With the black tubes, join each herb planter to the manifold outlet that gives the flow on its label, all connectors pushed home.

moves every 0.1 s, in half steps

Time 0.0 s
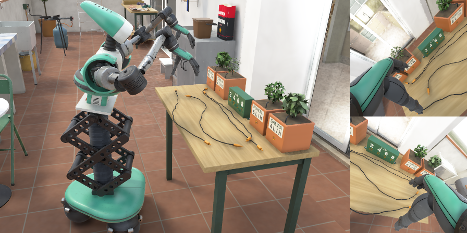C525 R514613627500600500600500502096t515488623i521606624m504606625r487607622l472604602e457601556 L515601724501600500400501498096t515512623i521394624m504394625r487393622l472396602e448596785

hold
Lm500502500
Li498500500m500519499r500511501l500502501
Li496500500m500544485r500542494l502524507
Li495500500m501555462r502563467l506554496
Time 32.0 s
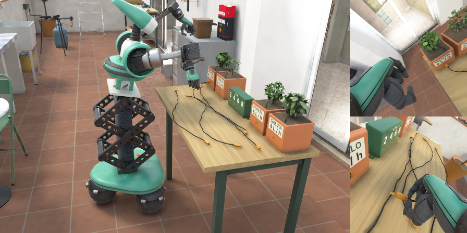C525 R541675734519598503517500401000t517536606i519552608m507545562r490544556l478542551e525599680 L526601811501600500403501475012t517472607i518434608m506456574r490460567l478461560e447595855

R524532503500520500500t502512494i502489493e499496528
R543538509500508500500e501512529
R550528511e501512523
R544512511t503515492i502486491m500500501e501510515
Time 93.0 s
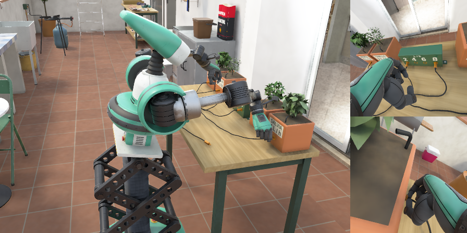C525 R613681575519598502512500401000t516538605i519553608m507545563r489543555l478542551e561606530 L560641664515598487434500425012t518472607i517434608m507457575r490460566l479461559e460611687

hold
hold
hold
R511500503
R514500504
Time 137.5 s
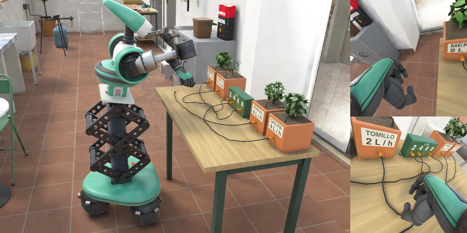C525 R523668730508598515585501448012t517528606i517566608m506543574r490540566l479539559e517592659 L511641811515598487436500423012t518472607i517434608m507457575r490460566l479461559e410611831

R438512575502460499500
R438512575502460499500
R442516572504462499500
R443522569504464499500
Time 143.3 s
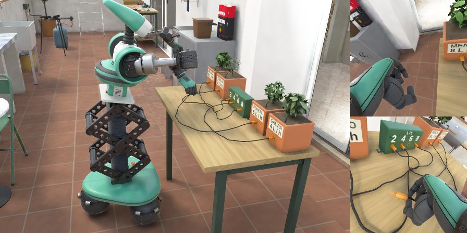C525 R532676709515598514567501426000t517537605i519553607m507545563r490542556l478542551e519601643 L512640811515598487436500423012t518472607i517434608m507457575r490460566l479461559e410611831

R552498407498538501500t504521487i505481486r500502499e488494437
R554498408499538498500t503517491i503484490m500500499l500500499
R556496408499538498500t502512494i502488493m500501498r500501499
R556496408498538501500t502511495i502490494m500500499
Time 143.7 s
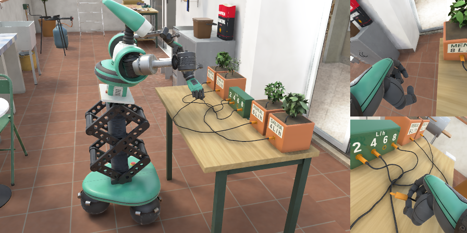C525 R543675689518598509544501410000t517537606i519553608m507545562r490543555l478542550e516601629 L511641811515598487436500423012t518472607i517434608m507457575r490460566l479461559e410611831

R554498408498538501500i502489493
R553500411498538501500m500500501
R556510420498534501500
R559522436497528499500
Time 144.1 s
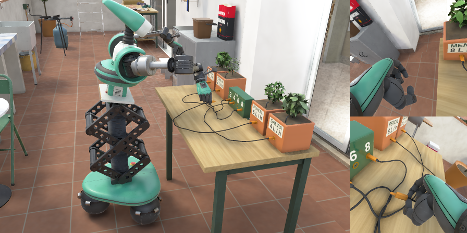C525 R555675670519598504519500402000t517536606i519553608m507545562r490543555l478542550e512603619 L511641811515598487436500423012t518472607i517434608m507457575r490460566l479461559e410611831

R557534469499518498500t503513493i503488492r500500501l501500501
R554536497
R548526512t503515492i503486491
R540510514t503518490i504484489
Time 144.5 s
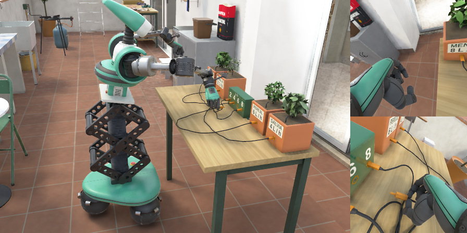C525 R566681667519598502510500401000t517537606i519553608m507546562r490543556l478542551e514606623 L511641811515598487436500423012t518472607i517434608m507457575r490460566l479461559e410611831

R524502509t503520488i504482487
Rt503516491i503486490r500500499
Rt502511494i502489493l500500499
hold
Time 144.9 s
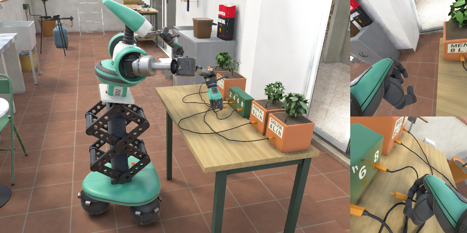C525 R569682668519598502511500401000t517537606i519553608m507546562r490543556l478542551e515606625 L511641811515598487436500423012t518472607i517434608m507457575r490460566l479461559e410611831

R502500499
R516500503500502500500l500500501
R532498506500504500500
R543498509500506500500
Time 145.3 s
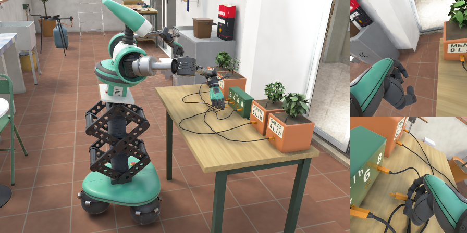C525 R573681669519598502509500400000t517537606i520553608m507546562r490543555l478542551e516607627 L511641811515598487436500423012t518472607i517434608m507457575r490460566l479461559e410611831

R548498512500506500500
R546500510
R537502509499502498500t502513493i501488492
R527502506t502512494i501489493
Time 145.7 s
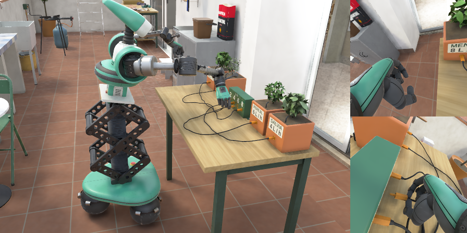C525 R582681671519598501506500400000t517537606i520553608m507546562r490543555l478542551e518608635 L511641811515598487436500423012t518472607i517434608m507457575r490460566l479461559e410611831

R520500504
R514500504
R509500503
R507502502
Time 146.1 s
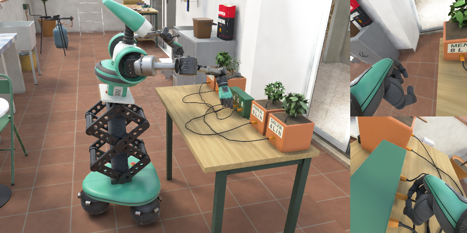C525 R585681671520598501506499400000t516537606i519553608m507546562r490543555l478542551e519609638 L511641811515598487436500423012t518472607i517434608m507457575r490460566l479461559e410611831

hold
Rt503513493i502488492
R500500500t503515491i503486490
Rt503517490i503484489
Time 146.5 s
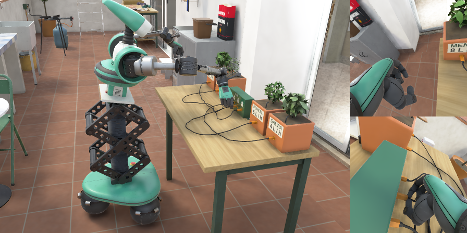C525 R586681671520598501506500400000t516537606i519553608m507546562r490543555l478542551e519609638 L511641811515598487436500423012t518472607i517434608m507457575r490460566l479461559e410611831

Rt504520487i504481486 L500502500
R505502503t503516490i503485489
R508500504t503512494i503488493l500500499
R510500505t503514492i503486491
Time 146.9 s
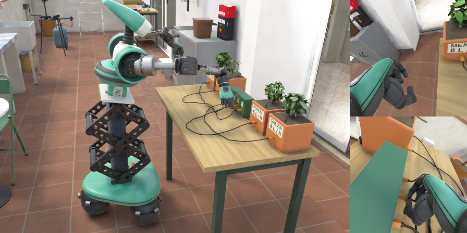C525 R586681672520598501506500400000t516537606i519553608m507546562r490543555l478542550e519609638 L511641811515598487436500423012t518472607i517434608m507457575r490460566l479461559e410611831

R508502506t504517490i504484489l501500500
R510502505t504519488i504482487
R512502504t505521486i505480485
R512502504t505523485i505479483
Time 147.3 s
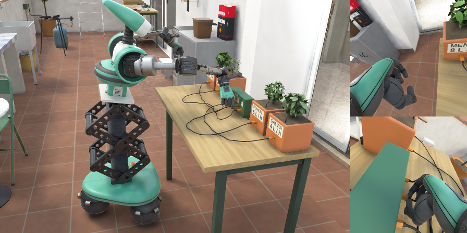C525 R587681672520598501506499400000t515538606i519553608m507546562r490543555l478542551e519610640 L511641811516598487436500423012t518472607i517434608m507457575r490460566l479461559e410611831

R513500506
R510500505
hold
hold
R510500505
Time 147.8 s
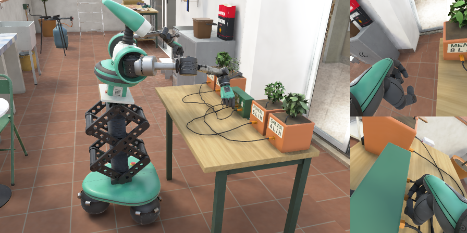C525 R588681672520598501506499400000t515538605i519553608m507546562r490543555l478542551e519610641 L511640811516598487436500423012t518472607i517434608m507457575r490460566l479461559e410611831

R513500506
hold
hold
R506500504
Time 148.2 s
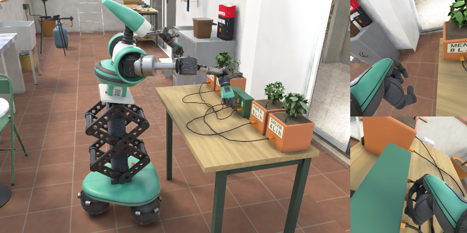C525 R588681672520598501505499400000t514539605i519554608m507546562r490543555l478542551e519610641 L511640811516598487436500423012t518472607i517434608m507457575r490460566l479461559e410611831

R501500502
R496500501
R494500500e499490496
hold
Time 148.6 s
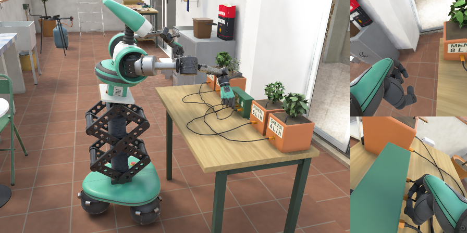C525 R588681672520598501506500400000t515538606i519553608m507546562r490543555l478542551e519609640 L512641811515598487436500423012t518472607i517434608m507457575r490460566l479461559e410611831

hold
hold
Rt505519487i505481485m500499501r500500501l500500501
Rt503509494i502493493m500499505r500499502l501498504
Rt502496501i499507499m500497508r500498506l501498506
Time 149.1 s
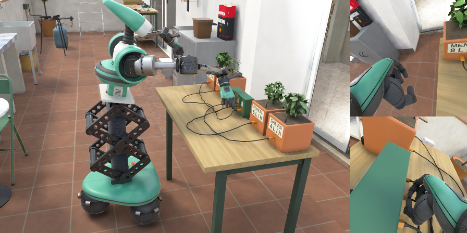C525 R588681672520598501506500400000t517538605i520554608m507544565r490542557l479541553e519609640 L511641811515598487436500423012t518472607i517434608m507457575r490460566l479461559e410611831

Rt501490501i498512500m500498509r500498509l501498507
Rt501488501i498513500m499500507
Rt500491501i498508500r500499505l500499503
Rt500497500i499502500m500501502
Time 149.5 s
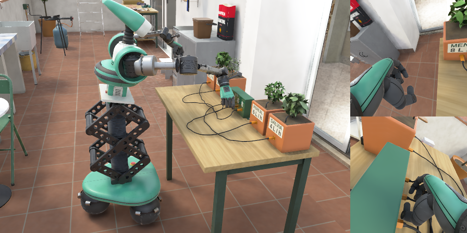C525 R587681672520598501506499400013t517527606i518567607m506544574r490540566l479539559e519609640 L511641811515598487436500423012t518472607i517434608m507457575r490460566l479461559e410611831

hold
hold
Ri500499500
R498492501
R494476500
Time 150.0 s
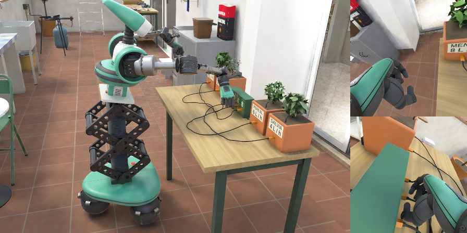C525 R587679672520598501506500400013t517527606i517566608m506544574r490540566l479539559e519608640 L511641811515598487436500423012t518472607i517434608m507457575r490460566l479461559e410611831

R482458497
R463448491t500501500
R445446487
R431452483
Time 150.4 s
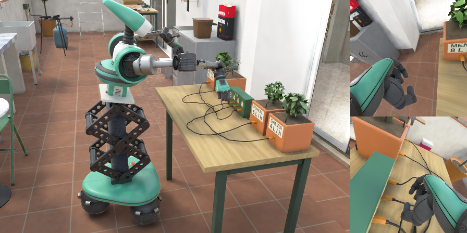C525 R579669671520598501506500400012t517528606i517566608m506544574r490540566l479539559e517603633 L511641811515598487436500423012t518472607i517434608m507457575r490460566l479461559e410611831

R427460482
R430466481
R449476485
hold
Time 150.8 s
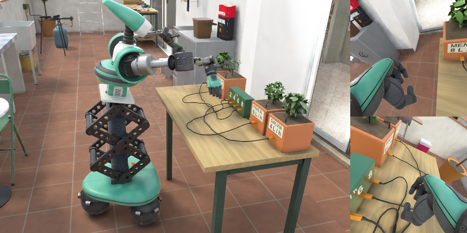C525 R566662667521598501506500400012t517528606i517566608m506544574r490540566l479539559e513599622 L511641811515598487436500423012t518472607i517434608m507457575r490460566l479461559e410611831

hold
R500502500
hold
hold
hold
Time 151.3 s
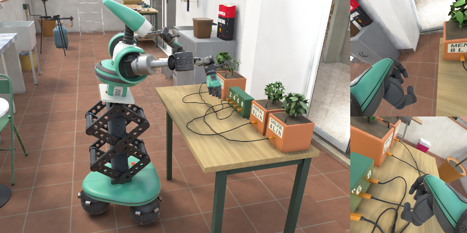C525 R566662667520598501506500400012t517528606i517566608m506544574r490540566l479539559e512599622 L511641811515598487436500423012t518472607i517434608m507457575r490460566l479461559e410611831

hold
hold
hold
hold
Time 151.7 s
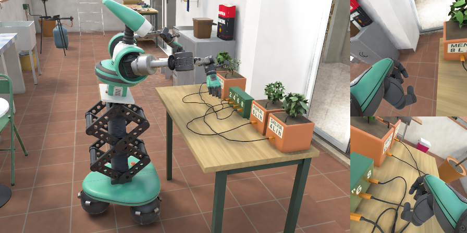C525 R566662667520598501506500400012t517528606i517566608m506544574r490540566l479539559e512599622 L511641811515598487436500423012t518472607i517434608m507457575r490460566l479461559e410611831

hold
hold
hold
hold
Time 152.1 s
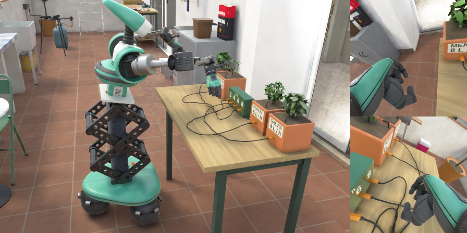C525 R566662667520598501506500400012t517528606i517566608m506544574r490540566l479539559e513599622 L511641811515598487436500423012t518472607i517434608m507457575r490460566l479461559e410611831

done
